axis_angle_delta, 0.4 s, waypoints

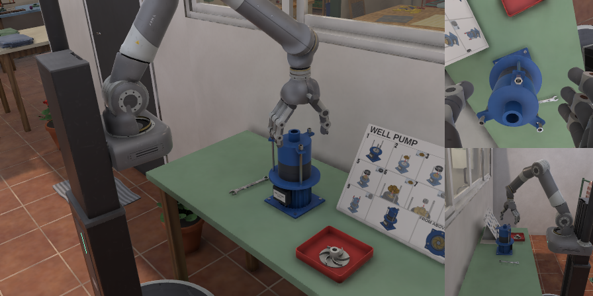R 484 -296 298, 0 0 -100, -95 31 0, 127, tips 0 -78 176, 30 77 178, 0 73 178, -30 75 178. Camera -330 -1245 891, 44 78 -45, 85 -53 -8

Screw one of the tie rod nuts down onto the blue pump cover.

position: 0.1 -0.1 0.0; rotation: 0.00 0.00 1.00 30.0; gripper: 10.0; thumb: 0.0 1.1 -0.1; index: 0.0 -2.0 0.0; middle: 0.0 -1.9 0.0; ring: 0.0 -2.0 0.0
